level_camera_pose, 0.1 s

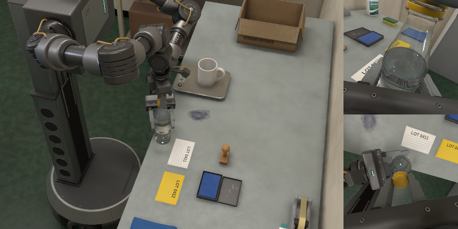R -40 1211 1155, 0 100 0, 25 0 -97, 30. L -37 1329 1138, 11 32 -94, -99 0 -12, 63. Camera 1428, 0 74 67, 100 0 0
R490803539500600500525500403030 L491832534511532406401500488063

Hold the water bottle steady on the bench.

R490803539500600500525500403000 L491832534511532406401500488059
